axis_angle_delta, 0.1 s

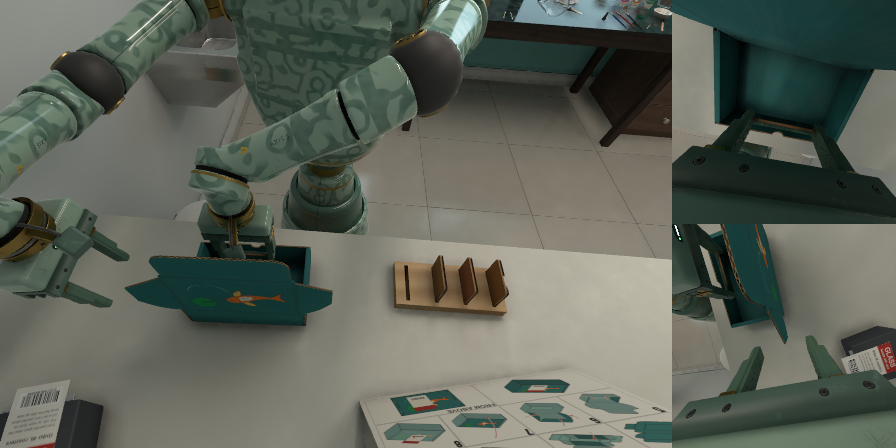R 611 -186 228, -11 21 -97, 98 18 -8, 60. L 472 -49 125, 0 0 -100, 18 -98 0, 80. Base. Camera 759 158 682, -57 -8 -82, -21 98 5

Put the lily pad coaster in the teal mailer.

right position: 0.0 0.0 0.0
left position: -0.6 0.0 -3.8; rotation: -0.19 -0.91 -0.36 0.2; gripper: 7.5
base: 0.0 0.0 0.0
